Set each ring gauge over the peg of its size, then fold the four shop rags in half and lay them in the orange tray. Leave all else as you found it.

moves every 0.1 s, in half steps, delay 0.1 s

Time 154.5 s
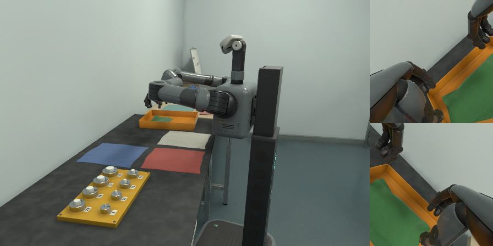C516 R461593718502600500400502498045t516516624i526577625m506578625r485578621e573558718 L453589674500600500596500472045t516484623i526423625m506422625r485422621e468548576

R524536504500502494500
R524536504500504492500
R521536502500504492500
R521536502500504492500
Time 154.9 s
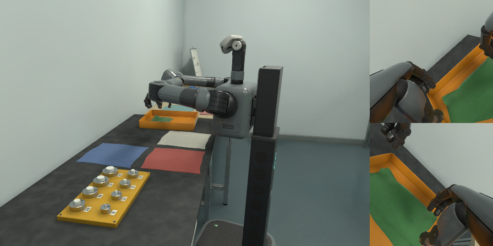C516 R466600719507600500400507500045t516516624i526577625m506578625r485578621e576558718 L453589674500600500596500472045t516484623i526423625m506422625r485422621e468548576

R522536504500504494500
R519538503500502494500
R515538502501502496500
R508538500499502498500
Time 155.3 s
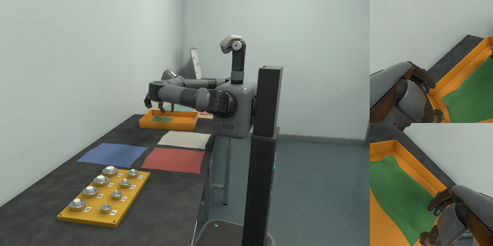C516 R471609720513599500401513503045t516516624i526577625m506578625r485578621e579559718 L453589674500600500596500472045t516484623i526423625m506422625r485422621e468548576

R504536501
R502530499
R500520500
R500508500
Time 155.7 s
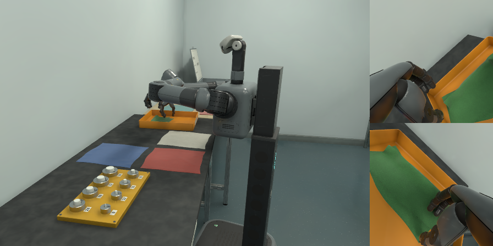C516 R472616720513599499401514504045t516516624i526577625m506578625r485578621e580562718 L453589674500600500596500472045t516484623i526423625m506422625r485422621e468548576

R500502500
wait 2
R500502500m500500499
hold
R503502497
R509502495
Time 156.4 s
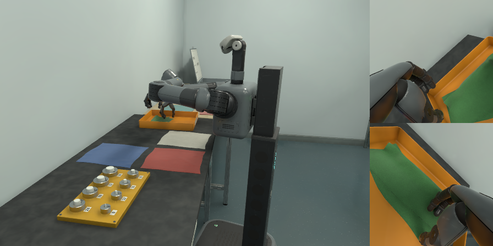C516 R472618720513599499401513504044t516516624i526577624m506577624r485578621e579562718 L453589674500600500596500472045t516484623i526423625m506422625r485422621e468548576

R510502493
R510502493e504488501
R509502493m500500501
R509502493
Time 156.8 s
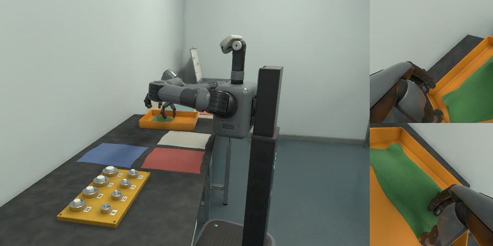C516 R474618719513599499401513504045t516516624i526578624m506578624r485578621e581561718 L453589674500600500596500472045t516484623i526423625m506422625r485422621e468549576

R510502493499500498500
R511502495
R511502495
R509502493
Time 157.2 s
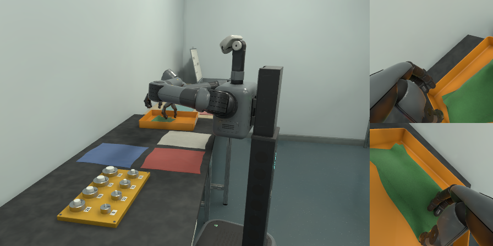C516 R476618717513599499401513504045t516516624i526578624m506577625r485578621e583559718 L453589674500600500596500472045t516484623i526423625m506422625r485422621e468549576

R505502496
Ri500499501
Rm500501500
hold
hold
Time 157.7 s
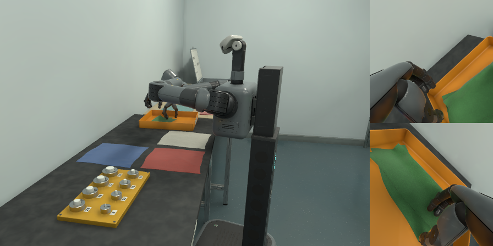C516 R477617717513599499401513504044t516516624i526577625m506577625r485578621e584558718 L453589674500600500596500472045t516484623i526423625m506422625r485422621e468549576

R502494499
R500486500
R495478504502496506500i500500499
R491476507501494512500
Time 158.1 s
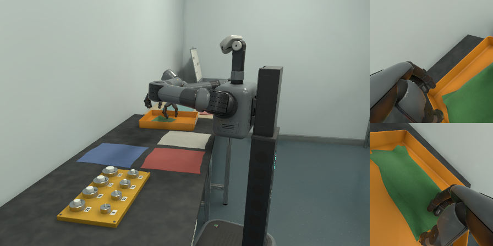C516 R477616717513599499401513504045t516516624i526577625m506578625r485578621e584558718 L453589674500600500596500472045t516484623i526423625m506422625r485422621e468549576

R489482511498494517500
R487492514497492519500
R486496516500490521500
R484496517500490523500
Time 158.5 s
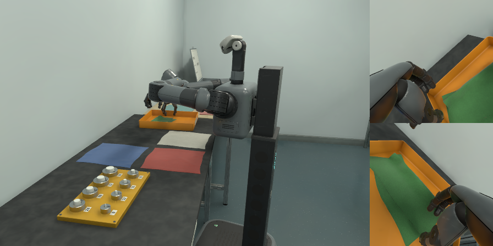C516 R473612720498600499400498497045t516516624i526577624m506578625r485578621e588556717 L453589674500600500596500472045t516484623i526423625m506422625r485422621e468549576

R485498514500492523500
R487496512500492521500
R490496509500494515500
R494498508499496511500
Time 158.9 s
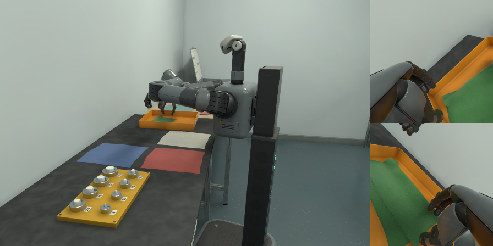C516 R470612722485599499402485491045t516516624i526577624m506578625r485578621e589556717 L453589674500600500596500472045t516484623i526423625m506422625r485422621e468549576

hold
R498500501
hold
hold
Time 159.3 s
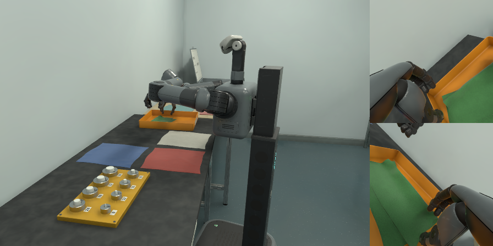C516 R469612723481598498402481490045t516516624i526577624m506578625r485578621e590557717 L453589674500600500596500472045t516484623i526423625m506422625r485422621e468549576

hold
hold
hold
R499500498
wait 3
R504506499
R508514498500498500500
R508520500
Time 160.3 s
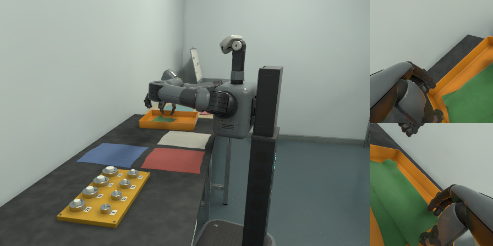C516 R469613723481598498402481490045t516516624i526577624m506578625r485578621e590557717 L453589674500600500596500472045t516484623i526423625m506422625r485422621e468549576

R506520500
R504520499
R502518499
R502512499
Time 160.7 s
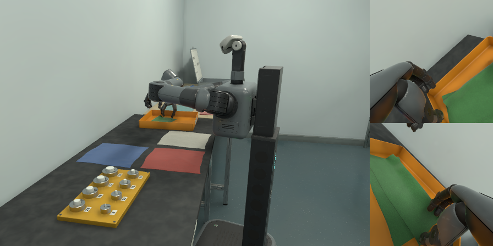C516 R471617723481598498402481489045t516516624i526577624m506578625r485578621e591558717 L453589674500600500596500472045t516484623i526423625m506422625r485422621e468549576

hold
Rt501499500 L500500500
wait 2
R504504499t501498500
R509504495
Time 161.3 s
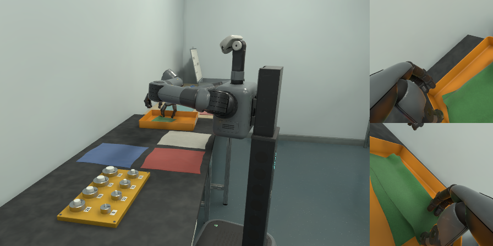C516 R471617723481598498402481489044t516517623i526577624m506578625r485578621e590558717 L453589674500600500596500472045t516484623i526423625m506422625r485422621e468549576

R511504495
R511504495t501497500
R511504495
R511504495
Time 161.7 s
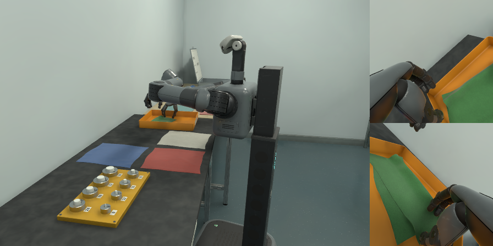C516 R473617722481598498402481489044t517517623i526577624m506578625r485578621e593556716 L453589674500600500596500472045t516484623i526423625m506422625r485422621e468549576

R511504495
R511504495t500497501
R511504495t500496501
R511504495
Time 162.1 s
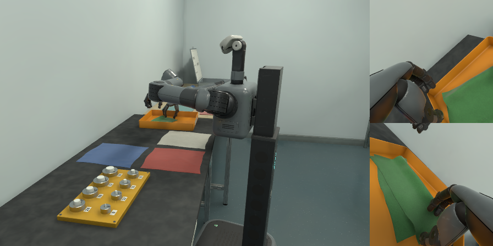C516 R475617721481598498402481489044t517517623i526577624m506578625r485578621e594554716 L453589674500600500596500472045t516484623i526423625m506422625r485422621e468549576

R512506497
R512506497
R511506495
R511506495
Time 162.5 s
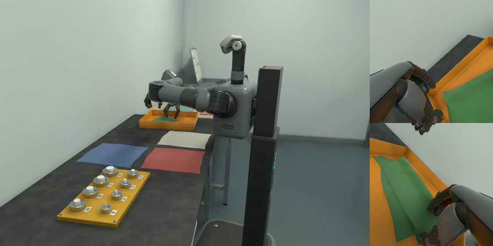C516 R477617720481598498402481489045t517516624i526577624m506578625r485578621e595552715 L453589674500600500596500472045t516484623i526423625m506422625r485422621e468549576

hold
R504506499
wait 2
Lt505498501i500496500m500499500
Rt500496500 Lt529484499i502479498m500488502r500495501
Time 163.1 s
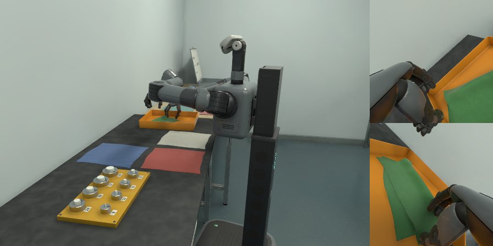C516 R478617719481598498402481489045t517516624i526577624m506578625r485578621e596551715 L453589674500600500596500472045t516484623i526423625m506422625r485422621e468549576

Lt549462487i504459490m500462500r498481501
Lt549442469i506446478m500440488r496458494
Lt523433456i505459478m500441477r495445480
Lt495446462i503477484m500462477r495455477
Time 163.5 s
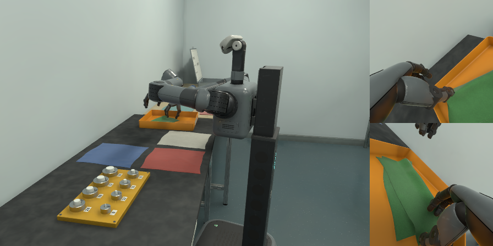C516 R478617719481598498402481489045t517516624i526577624m506578625r485578621e596551715 L453589674500600500596500472051t565452613i530384617m506386626r483402622e468549576

Li501492492
Rt501497500 Lt490491495i500498498m500497496
Lt494502505i499507506m500519513r501508507
Lt492511513i498518515m500575520r505554521
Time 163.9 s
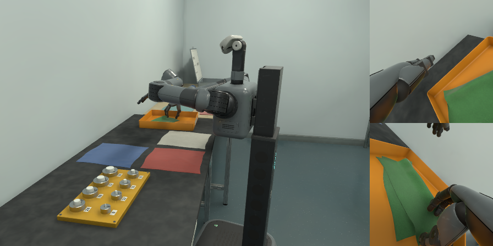C516 R478617719481598498402481489045t517516623i526577624m506578625r485578621e596551715 L453589674500600500596500472029t562400576i533361600m506349603r478358600e468549576

Lt484516515i497523517m500605485r509596497
Lt477518513i498517511m500587450r507591456
Lt482511506i499510505m500541446r504552442
Rt500497501 Lt490506501i499508503
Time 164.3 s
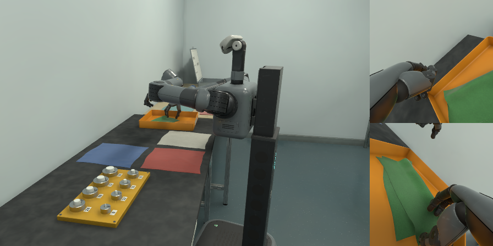C516 R478617719481598498402481489045t517516623i526577624m506578625r485578621e596551715 L453589674500600500596500472000t547415592i530382617m506453598r487451601e468549576

Lt497504501
Lt498502501m500499494r500499494
R502506499 L502502501500504500500t498502501i500501501
L510504506500510500500
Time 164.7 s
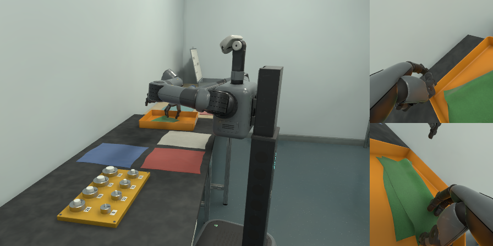C516 R478617719481598498402481489045t517516624i526577624m506578625r485578621e596551715 L453589674500600500596500472000t536422594i530390620m506460568r487463562e468549576

L519508507500516500500e498494492
L525510510500522500500e496500493
Rt500498500 L528510511500526500500e496506493
L530514512500528500500
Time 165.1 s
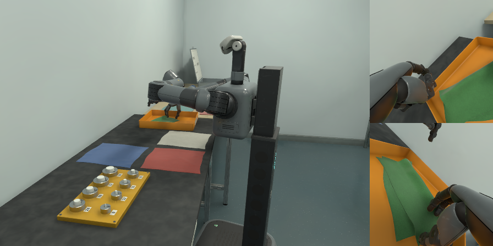C516 R478617719482598498402481489045t517515624i526577624m506578625r485578621e596551715 L456590675500600500592500461000t535423594i530390621m506460565r487462559e468548574

L530514512500528500500
L530512512500526500500
L530514512500526500500
L530512512500528500500
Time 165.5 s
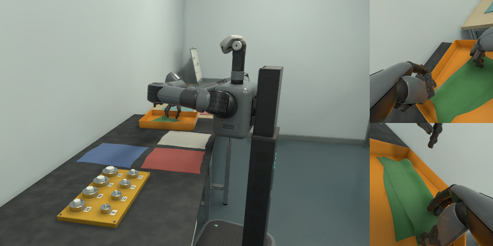C516 R478617719482598498402481489046t517515624i526577624m506578625r485578621e596551715 L464594678499600500581500441000t535423594i530390621m506460565r487462559e467551573

L528512513500528500500
L528512511500526500500
Rt500499499 L530514510500526500500
L530514512501528498500
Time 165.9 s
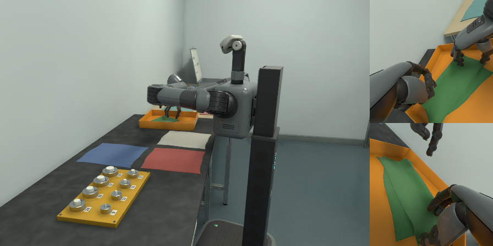C516 R478617719482598498402481489046t517515624i526577624m506578625r485578621e596551715 L470596681499600500569500427000t535423594i530390621m506460565r487462559e467552573

L528512513501528498500e499504498
L528512511500526500500e500498500
Rt500500501 L530512510500526500500
L530512512500526500500
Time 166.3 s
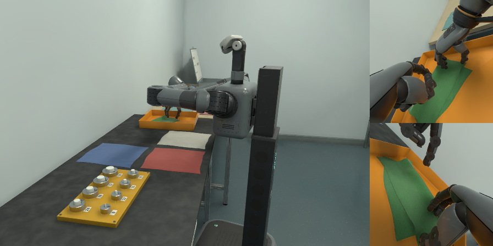C516 R478617719482598498402481489046t517515623i526577624m506578625r485578621e596551715 L476599683500600500552500415000t535423594i530390621m506460565r487462559e467553573

L528512513500528500500
L524516512500528500500
L522524511500524500500
L520534511500516500500
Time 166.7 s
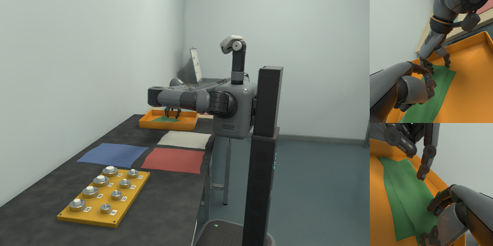C516 R478617719482598498402481489045t517515624i526577624m506578625r485578621e597551715 L482601686499600500533500406000t535423594i530390621m506460565r487462559e467555574

L516542512500510500500
Rt500501500 L508550512
L503548512
L500538508
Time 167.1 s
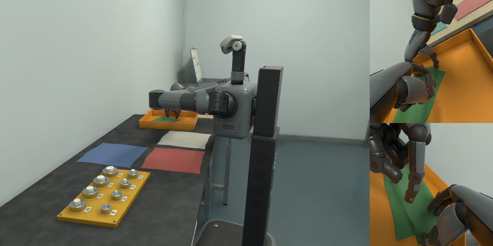C516 R478617719482598498402481489045t517516624i526577624m506578625r485578621e596551715 L486610688499600500525500403000t535423594i530390621m506460565r487462559e468559576

L499522504
hold
L500502500
hold
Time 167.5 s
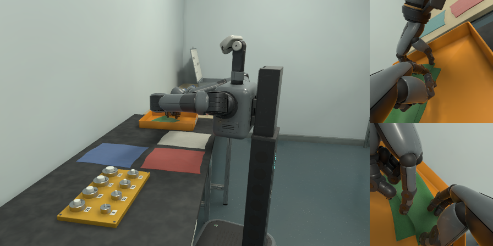C516 R478617719482598498402482489045t517516624i526577624m506578625r485578621e597551715 L486616689499600500525500403000t535423594i530390621m506460565r487462559e469562577

hold
hold
hold
L497502503
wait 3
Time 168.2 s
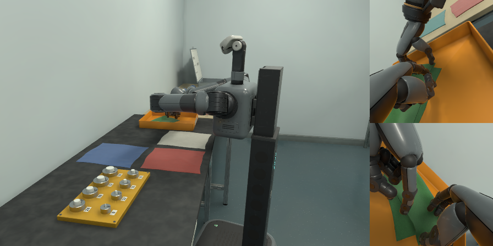C516 R478617719482598498402481489045t517516624i526577624m506578625r485578621e596551715 L486616689499600500525500403000t535423594i530390621m506460565r487462559e469563577

L500506500
Rt501500500 L502512501501500498500
L502516501
L502516501
L502514501e501498504
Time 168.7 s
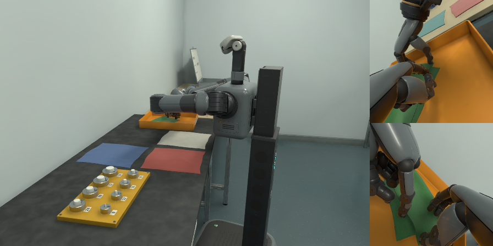C516 R478617719482598498402481489045t517516623i526577624m506578625r485578621e597551715 L486618689500600500525500403000t535423594i530390621m506460565r487462559e469564577

L502514501
L501508502
hold
hold
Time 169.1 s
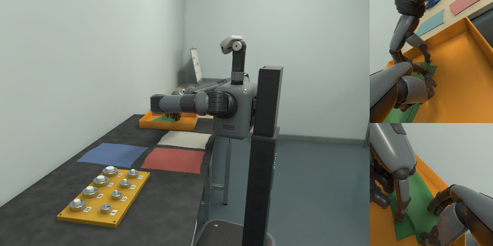C516 R478617719482598498402481489045t517516623i526577624m506578625r485578621e596551715 L487620690500600500525500403000t535423594i530390621m506460565r487462559e470564578

R503504497
R509504493t500499501
R510504493
R510504493
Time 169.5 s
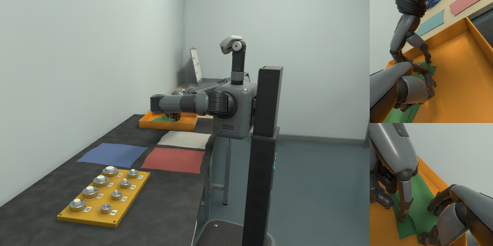C516 R479617718481598498402481489043t517518624i526577624m506578625r485578621e597550715 L487620690500600501525500403000t535423594i530390621m506460565r487462559e470564578

R510506493
R511506495
R511506495t501497500
R510506493t501496500
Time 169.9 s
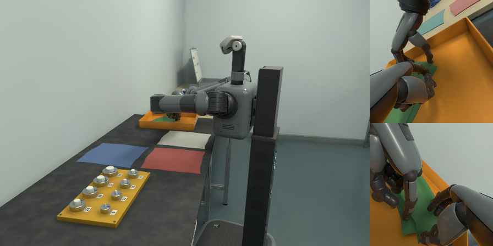C516 R481617717481598498402481489043t517518624i526577624m506578625r485578621e598547714 L487620690500600500525500403000t535423594i530390621m506460565r487462559e470564578

R510506493
R510506493t501495500
R512506492
R512506492
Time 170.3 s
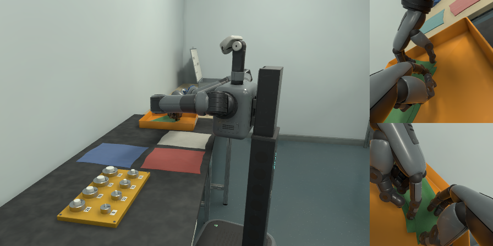C516 R483617715481598498402481489044t517517624i526577624m506578625r485578621e599545713 L487620690500600500525500403000t535423594i530390621m506460565r487462559e470564578

R509506493
R505506495t500496500
R502506493
R502506493
